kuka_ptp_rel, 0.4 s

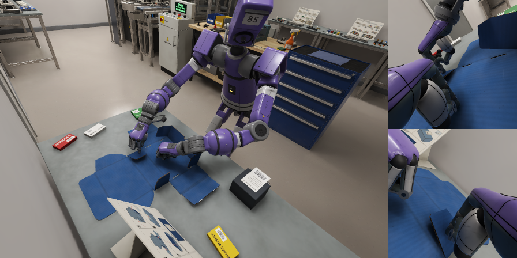R joints 65 23 -36 80 30 -46 10, 670 -107 28, 29 11 -95, 89 34 31, 0, tips 21 43 80, 18 43 123, 6 43 75, -10 40 66. L joints 76 23 -54 70 83 -46 -44, 605 -2 14, 12 -26 -96, -42 86 -29, 0, tips 20 -42 81, 19 -40 122, 6 -44 74, -10 -40 67. Torso joints 410. Base. Camera 1041 478 739, -63 -45 -63, -65 76 10

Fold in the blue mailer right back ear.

R: PTP_REL {A1 0.88, A2 2.32, A3 1.49, A4 8.73, A5 -1.89, A6 -8.03, A7 6.78}
R: SET_index({index_x -0.5, index_y 1.1, index_z 0.7})
L: PTP_REL {A1 0.04, A2 -0.26, A3 -0.04, A4 -0.47, A5 0.07, A6 0.01, A7 -0.24}
L: SET_index({index_x -1.5, index_y -5.2, index_z 1.2})
